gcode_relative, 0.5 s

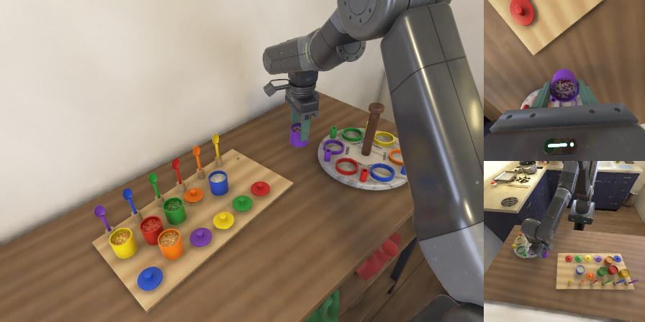R 657 -181 120, 0 0 -100, 96 -26 0, 52. Base. Camera 99 313 631, 68 -36 -64, -52 -85 -7

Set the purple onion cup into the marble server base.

G91 G1 X-24.6 Y-96.9 Z-14.1 A0.1 B-0.1 C4.0 S49.4
